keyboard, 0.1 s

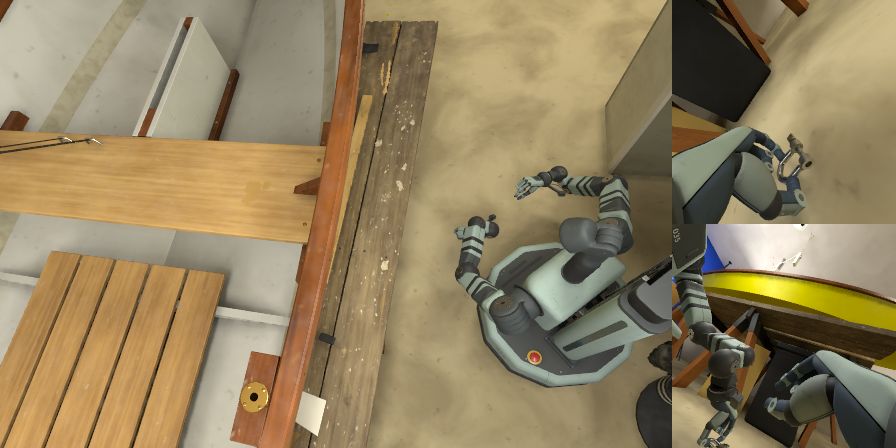R 440 1714 813, -74 42 -52, -54 -84 9, 5, tips 12 27 104, 13 52 105, 6 36 62, -8 33 55. L 219 1879 713, 0 100 1, 94 0 -35, 14, tips 14 -20 91, 15 -56 92, 6 -37 53, -9 -36 47. Camera 1917, -18 90 40, 98 19 0

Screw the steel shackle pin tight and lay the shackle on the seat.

L> a4 r6 s4 e6 x14
